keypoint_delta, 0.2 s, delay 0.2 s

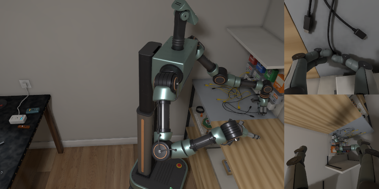R 509 810 778, 58 57 58, -71 0 71, 126, tips 0 -75 146, 12 74 147, -12 74 147. L 873 1088 1219, 11 99 -1, 15 0 99, 4, tips 0 9 122, 12 -7 127, -12 -18 131. Base. Camera 1096, 0 60 80, 100 0 0

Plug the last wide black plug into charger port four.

R501500501500501499500500499t500500500i500500500m500500500 L499507503502500527495500475t500519510i500487504m500498499 B500500500
